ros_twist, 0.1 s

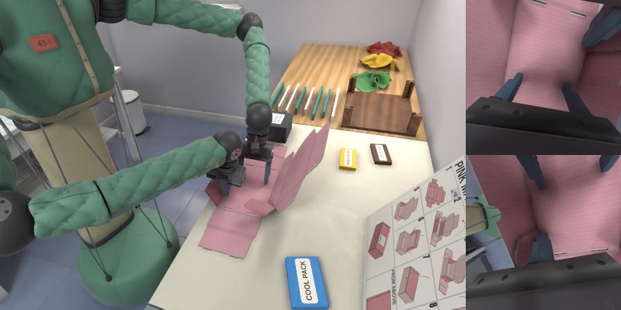R 652 109 26, -17 9 -98, 95 27 -14, 0. L 684 218 17, 9 -33 -94, -96 -27 0, 80. Base. Camera 1113 -410 699, -50 62 -61, 80 59 -6

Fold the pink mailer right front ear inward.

right_twist: {linear: {x: 0.046, y: 0.042, z: 0.016}, angular: {x: 0.21, y: -0.06, z: 0.00}}
right_gripper: {position: 0.000}
left_twist: {linear: {x: 0.000, y: 0.000, z: 0.000}, angular: {x: 0.00, y: 0.00, z: 0.00}}
left_gripper: {position: 0.080}
cmd_vel: {linear: {x: 0.000, y: 0.000}, angular: {z: 0.00}}
